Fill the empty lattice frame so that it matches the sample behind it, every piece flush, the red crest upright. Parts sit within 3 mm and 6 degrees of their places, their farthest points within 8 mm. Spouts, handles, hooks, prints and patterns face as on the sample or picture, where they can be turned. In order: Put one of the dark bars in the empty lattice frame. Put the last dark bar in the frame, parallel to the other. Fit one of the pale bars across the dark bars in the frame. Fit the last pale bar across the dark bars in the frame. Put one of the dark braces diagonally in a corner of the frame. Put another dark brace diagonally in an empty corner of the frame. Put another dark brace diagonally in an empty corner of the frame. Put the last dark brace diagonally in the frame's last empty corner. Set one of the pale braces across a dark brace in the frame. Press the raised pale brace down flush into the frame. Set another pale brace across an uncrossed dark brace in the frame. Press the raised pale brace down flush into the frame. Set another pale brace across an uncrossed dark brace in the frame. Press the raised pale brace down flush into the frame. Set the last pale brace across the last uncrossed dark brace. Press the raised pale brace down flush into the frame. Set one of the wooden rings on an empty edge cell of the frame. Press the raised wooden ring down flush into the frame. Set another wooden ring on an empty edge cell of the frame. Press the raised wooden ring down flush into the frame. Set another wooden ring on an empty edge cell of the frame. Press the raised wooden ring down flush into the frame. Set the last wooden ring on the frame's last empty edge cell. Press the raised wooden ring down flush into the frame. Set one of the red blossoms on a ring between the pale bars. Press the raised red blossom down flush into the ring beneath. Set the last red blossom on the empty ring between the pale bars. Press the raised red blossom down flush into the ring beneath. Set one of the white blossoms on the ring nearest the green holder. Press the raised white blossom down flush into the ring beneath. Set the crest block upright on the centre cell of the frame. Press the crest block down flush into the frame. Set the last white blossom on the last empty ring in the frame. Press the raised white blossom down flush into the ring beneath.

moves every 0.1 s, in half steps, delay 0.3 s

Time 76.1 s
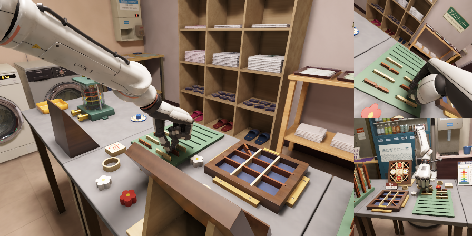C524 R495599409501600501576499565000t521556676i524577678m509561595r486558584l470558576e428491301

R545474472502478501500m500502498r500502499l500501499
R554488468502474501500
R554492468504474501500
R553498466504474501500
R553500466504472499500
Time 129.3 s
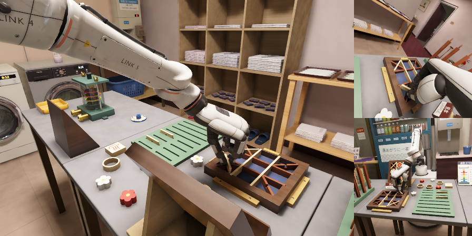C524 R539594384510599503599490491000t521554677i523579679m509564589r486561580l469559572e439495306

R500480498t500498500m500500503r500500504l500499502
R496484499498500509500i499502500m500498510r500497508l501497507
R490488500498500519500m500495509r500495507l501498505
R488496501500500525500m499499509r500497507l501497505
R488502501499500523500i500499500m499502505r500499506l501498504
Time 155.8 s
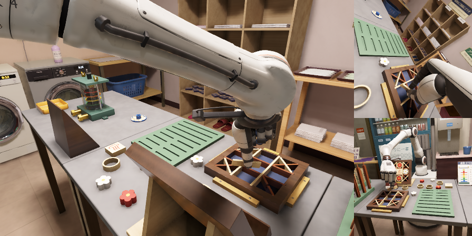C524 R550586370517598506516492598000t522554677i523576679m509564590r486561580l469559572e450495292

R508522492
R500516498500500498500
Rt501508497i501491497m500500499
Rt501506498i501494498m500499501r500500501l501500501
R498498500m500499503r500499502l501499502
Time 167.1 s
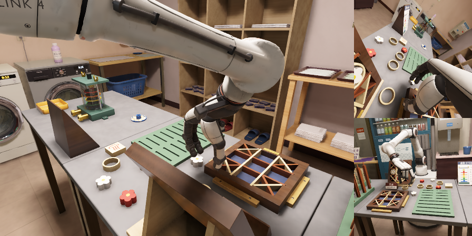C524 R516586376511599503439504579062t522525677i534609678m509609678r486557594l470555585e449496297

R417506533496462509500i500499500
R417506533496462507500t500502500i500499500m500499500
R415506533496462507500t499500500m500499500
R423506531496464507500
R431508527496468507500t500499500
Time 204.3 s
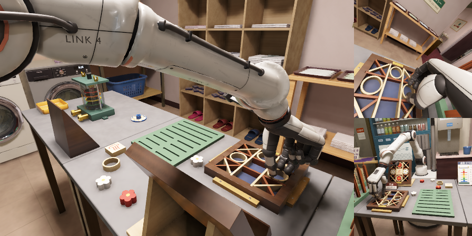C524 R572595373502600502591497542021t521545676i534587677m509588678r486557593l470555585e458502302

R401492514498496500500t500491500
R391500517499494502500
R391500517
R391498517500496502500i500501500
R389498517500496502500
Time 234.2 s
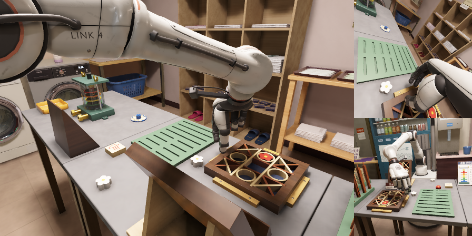C524 R533589399501600501502499600040t521536677i533597678m509597678r486558594l470556584e457503306

R387498511500468502500
R385498512500470502500
R387498511499470504500
R389500511499468504500
R389500509499468502500
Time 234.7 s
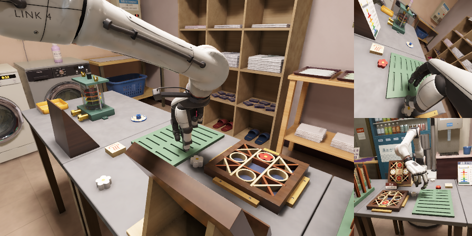C524 R499589403501600501470499595041t521535677i533597678m509598678r486557594l470555585e443495303

R393500510499470502500
R407502508500474502500
R431512505500482502500
R455520503499488504500
R478526501
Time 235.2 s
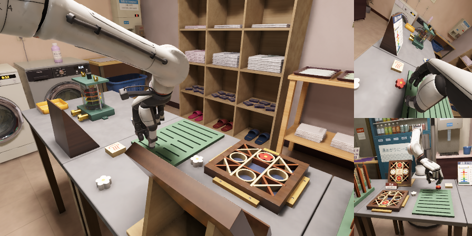C524 R471590406501600500445500584041t521535677i533598678m509598678r486557594l470555585e435493302

R494526499500498502500
R500514498
hold
hold
hold
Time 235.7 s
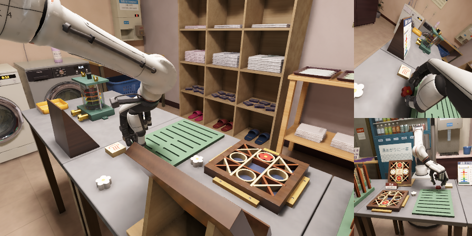C524 R465595406500600500440500580041t521535677i533598678m509598678r486557594l470555585e434493304

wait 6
R501498498
hold
hold
hold
R499506496
R499514496
R500518498
R500516498t500503500i500498500m500498500
R500514498t500506500i500496500m500496500
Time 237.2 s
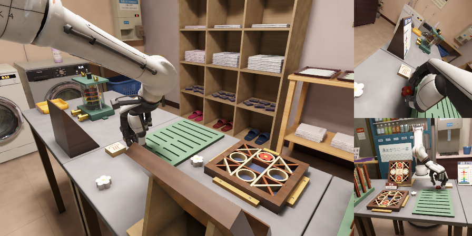C524 R465596406500600500440500580041t521535677i533598678m509598678r486557594l470555585e435493304

R500512498m500496500
Rt500505500i500496500m500496500
Rt500499500i500496500m500496500
Rt500502499i500499500m501500500
R500500498t501506498i500499499m500499499r500500497l500501498
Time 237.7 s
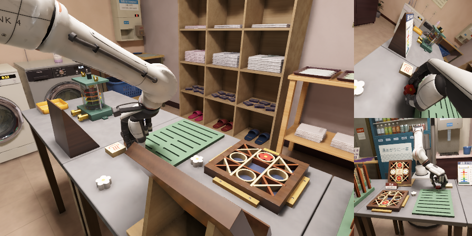C524 R465601406499600500440500580032t521540677i533594678m509594678r486557594l470555585e436494306

Rt501511498i500498499m500498499r500500496l501500496
Rt501510498r500500496l501501496
Ri499496499m500496499r500500496l501501496
Ri499495499r500500496l501501496
R500496498r500500496
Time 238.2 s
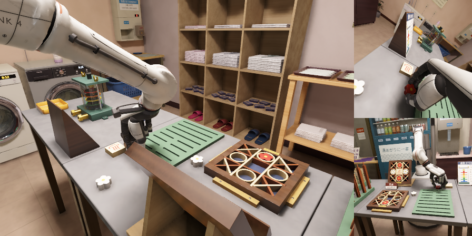C524 R465601406499600500440500580030t522542676i534594678m509593678r486557591l470556582e436494306

R501486498r500501496l500501497
R501470498r500501496l500501497
R503446497
R513430493500504500500r499501496l500501497
R549442480498516500500
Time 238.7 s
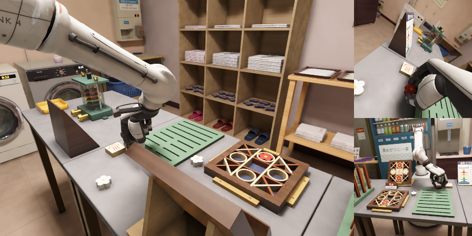C524 R465600406499600500440500580029t522542676i534593678m509593678r486558585l470557577e436494305

R584464465497530503500
R605486458497538503500r500502499l500501499
R605496458499538502500
R604500456499538502500
R606500455496538501500
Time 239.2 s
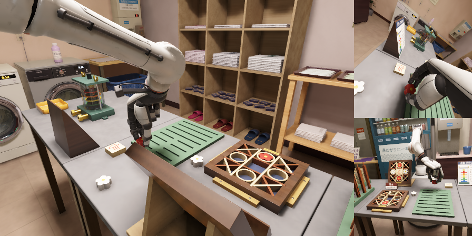C524 R475587402499600499450500587029t522542676i534593678m509593678r486559581l469559573e435492300

R607500457496538501500
R607500457498540500500
R606500455498540500500
R606500455498538499500
R607500457498538499500
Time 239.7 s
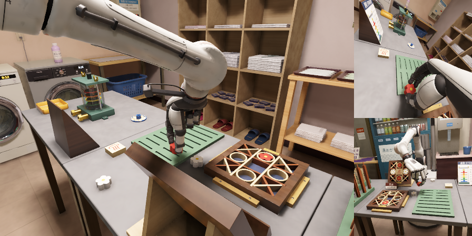C524 R503586391495600498484501599029t522542676i534593678m509593678r486560580l469560572e441493298

R607500457498538500500
R601500459498536500500
R595502460500534500500
R573508470500528498500
R550516477500520498500
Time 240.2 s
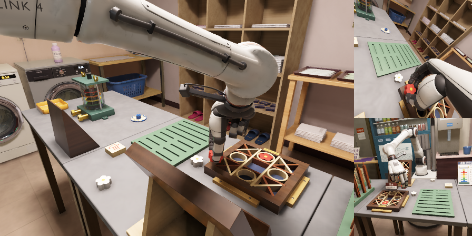C524 R532586380492600499520502598029t522542676i534593678m509593678r486560580l469560572e450496297

R526524487
R509524496
R500516500
R498502500500502498500
hold
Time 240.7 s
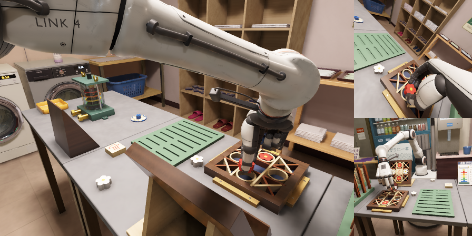C524 R550590373490600501540503591029t522542676i534593678m509593678r486560580l469560572e457500297

hold
hold
hold
hold
hold
R500500498
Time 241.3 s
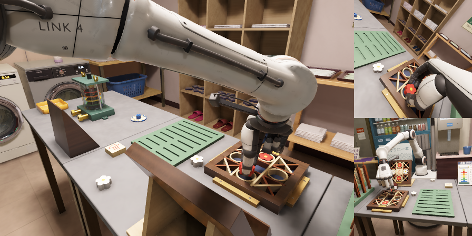C524 R550592373491600501541503591029t522542676i534593678m509593678r486560580l469560572e457500297

R499502496500502500500
R499502496502504500500
R499502496501504498500
R497502497
R498504499
R500504500
R500504500
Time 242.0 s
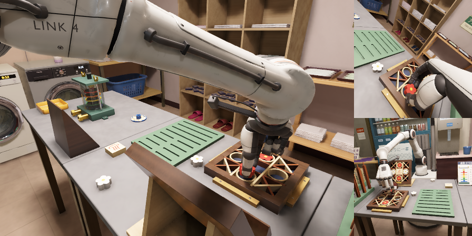C524 R550593372492600501543502590029t522542676i534593678m509593678r486560580l469560572e456499296

R500502498
R500500498500500498500
R498500499501502494500
R496502499500500490500
R494502499499500488500
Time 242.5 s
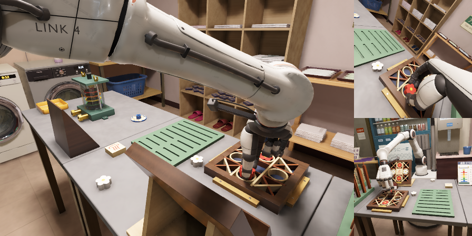C524 R550594372492600501543502590029t522542676i534593678m509593678r486560580l469560572e457499296

R494502499500500490500
R496502499
hold
hold
hold
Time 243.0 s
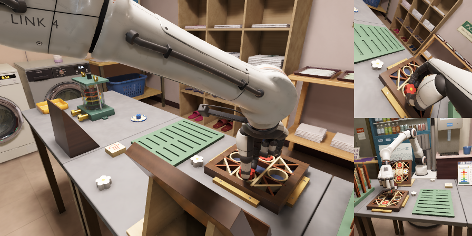C524 R550595372500600501544499590029t522542676i534593678m509593678r486560580l469560572e453497296

hold
R498498499t500504499i500497499m500498499
R498496499t500499500i500499500m500499500
Ri500501500m500501500
R500492498t500499500i500502500m500502500
R500486498t500498500i500503500m500503500
R500480500t500497500i500503500m500503500
R498478500t500496500r500499502l500499502
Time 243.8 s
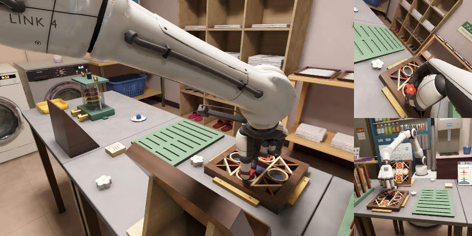C524 R549595372500600501544499590032t522541676i534594678m509593678r486560580l469560572e452497295

R498480500t500502500i500497500m500497500r500497514l501496512
R500486498t500504500i500495500m500495500
R500492500
Rt500503500i500495500m500495500
R498496500t500503500i500495500m500495500
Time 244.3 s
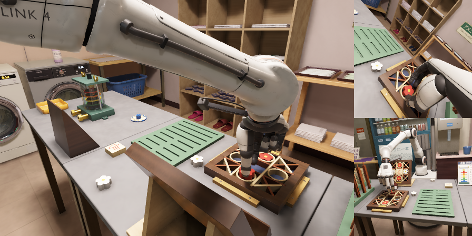C524 R549590372501600501544499590035t522539676i534595678m509595678r486557589l469556580e451496295

Rt500503500i500495500m500495500
Rt500503500i499495500m500495500
R500498500t500503500i500495500m500495500
R500500500t500503500i500495500m500495500
R500502500t499504500i500495500m500495500
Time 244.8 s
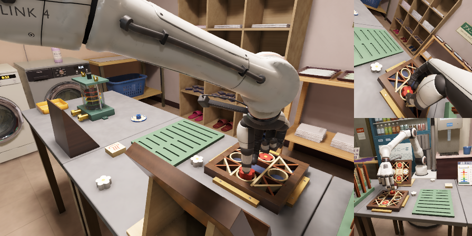C524 R550589373500600501544499590022t522544676i534588678m509587678r486557594l470556584e451496295

R498502500t499504500i500495500m500495500
R498506500t500504500i500495500m500495500
R498512499t500504500i500494500m500495500
R500516498t500504500i500494500m500495500
R500516498t500501500
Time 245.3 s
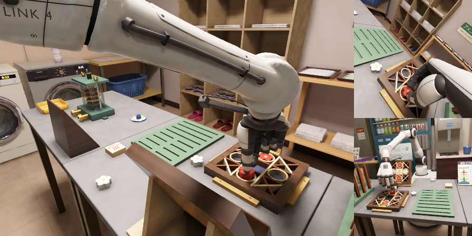C524 R550590373500600501544499590008t521550676i534580678m509579678r486557594l470556584e452497295

R500518498t501506498i499497498m500498498r500500499l501500499
R498522499t501507498r500500497l501500498
R498520499t501508497i498497498r500500496l500501497
R500516498t501508497r500500496l500501497
R499512496t501505498i499496498m500499500r500501497l500501497
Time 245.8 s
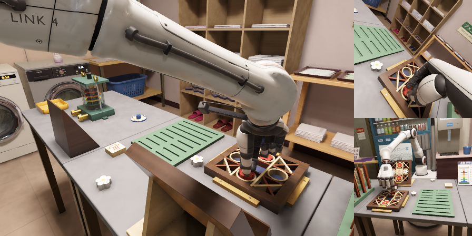C524 R550594373500600501544499590001t521552676i534575678m509572676r486557593l470556584e453497296

R499510496498500500500t500504499i499495498r500501497
Rt500505499i499494498m500498499l500500498
Rt500506498m500498499r500501498
hold
Rt501507498i498493498m499497499r499501498l501500499
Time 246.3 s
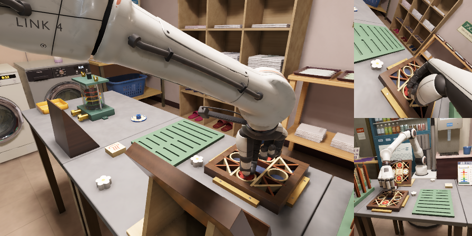C524 R550596373500600501544499590000t522559674i534576678m509572676r486558588l470557579e453498296

hold
Rt501508497i498493497m500496498l501501499
Rt501509497i498492497m500495498r500500498l500501499
R499504496t501510496i498492496r500501497l500501498
R499498496r500501497l500501497
R499488496500500500500t501507497i498493497m500497498r500501497l500501497
R495476497t501505498i498494498
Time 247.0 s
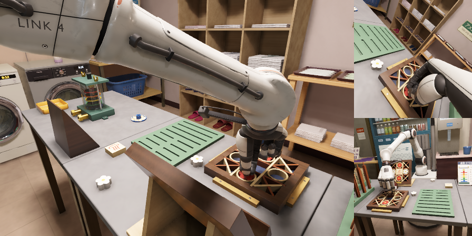C524 R550596373500600501544499590000t522561674i533575678m509572676r486559584l469558577e454498296

R475466498500494500500t500498500i500502500m500504500r500500501l501499501
R448466498500488500500t500486502i501511501m500517502r500496505l501497504
R421476497500482500500t499476503i501522501m501525503r500499507l501497508
R400490496500476500500m500520502r500499506l500499505
R390498496500474500500i500513500r500500503l501500503
